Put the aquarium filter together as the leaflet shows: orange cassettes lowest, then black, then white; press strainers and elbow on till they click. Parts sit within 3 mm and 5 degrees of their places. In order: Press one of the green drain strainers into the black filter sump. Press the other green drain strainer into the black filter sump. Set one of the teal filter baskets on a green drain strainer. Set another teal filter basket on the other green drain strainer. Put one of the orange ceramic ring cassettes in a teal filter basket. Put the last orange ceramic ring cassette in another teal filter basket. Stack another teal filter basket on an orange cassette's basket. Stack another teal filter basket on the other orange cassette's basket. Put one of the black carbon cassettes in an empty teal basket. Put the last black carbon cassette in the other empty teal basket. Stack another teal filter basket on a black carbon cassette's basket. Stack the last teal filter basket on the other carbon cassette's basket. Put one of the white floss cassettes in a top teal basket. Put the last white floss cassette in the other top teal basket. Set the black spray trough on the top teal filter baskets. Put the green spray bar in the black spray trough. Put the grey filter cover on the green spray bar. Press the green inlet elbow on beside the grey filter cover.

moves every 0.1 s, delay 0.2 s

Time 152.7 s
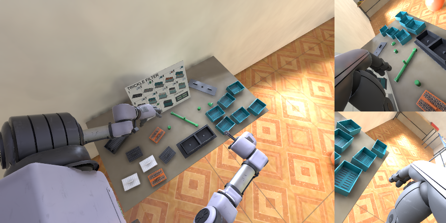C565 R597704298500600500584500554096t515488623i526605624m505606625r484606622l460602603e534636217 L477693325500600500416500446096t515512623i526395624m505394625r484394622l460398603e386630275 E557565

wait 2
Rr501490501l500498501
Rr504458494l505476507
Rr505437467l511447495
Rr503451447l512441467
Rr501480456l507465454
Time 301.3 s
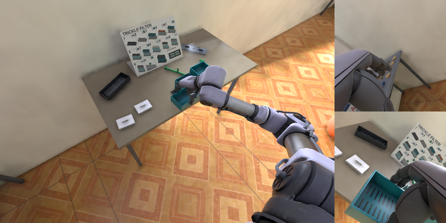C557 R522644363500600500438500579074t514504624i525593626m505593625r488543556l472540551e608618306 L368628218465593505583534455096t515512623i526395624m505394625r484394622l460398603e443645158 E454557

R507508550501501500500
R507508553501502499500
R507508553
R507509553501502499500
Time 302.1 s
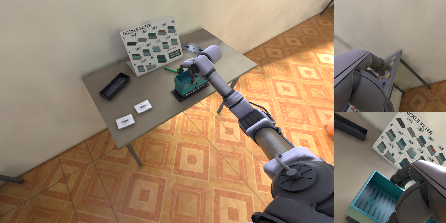C557 R528652404501600499441501581074t514504624i525593626m505593625r488543556l472540551e582624315 L368628218464593505583534455096t515512623i526395624m505394625r484394622l460398603e443646158 E454557

R503513523
R502512513
R501509506
R501505502
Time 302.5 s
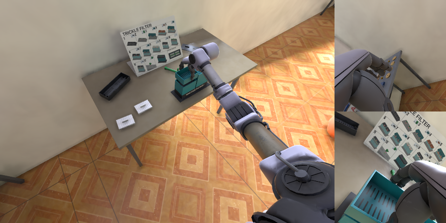C557 R529656415501600499442501582074t514504624i525593626m505593625r488543556l472540551e569621321 L368628218464593505583534455096t515512623i526395624m505394625r484394622l460398603e443646158 E454557

R500502501501500500500
Rt503526499
R500500500
hold
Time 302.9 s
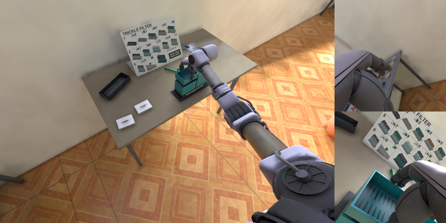C557 R530659417501600500442501582074t514504624i525593626m505593625r488543556l472540551e568621321 L368628218465593505583534455096t515512623i526395624m505394625r484394622l460398603e443646158 E454557

R500502500
R500505500500501500500
R500506499
R500506499
R500506500
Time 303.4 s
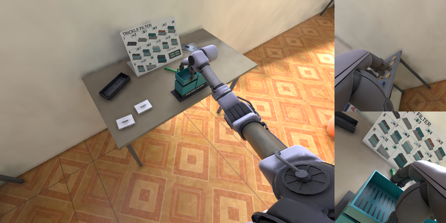C557 R530660417501600500443500582074t515503625i525593626m505593625r488543556l472540551e568621321 L368628218465593505583534455096t515512623i526395624m505394625r484394622l460398603e443645158 E454557

R500506501
R500505500
R500503500
R501502500
